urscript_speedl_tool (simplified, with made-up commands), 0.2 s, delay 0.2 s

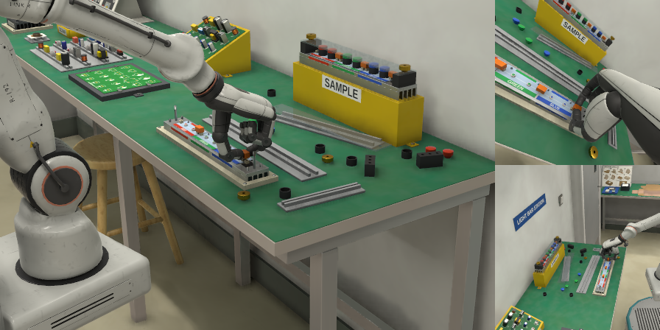R -20 648 1542, 5 100 5, 86 -7 50, 0, tips 24 51 154, 26 81 156, 9 64 89, -14 61 79, -31 59 72. Base. Camera 688, -1 39 92, 100 3 0

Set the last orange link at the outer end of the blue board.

speedl(in_tool([0.000, 0.002, 0.002, 0.00, 0.00, 0.00]), a=5)
rq_move(254)
set_thumb([0.000, 0.000, 0.000])
set_index([0.000, 0.000, 0.000])
set_middle([0.000, 0.000, 0.000])
set_ring([0.000, 0.000, 0.000])
set_little([0.000, 0.000, 0.000])
set_base([0.000, 0.000, 0.00])
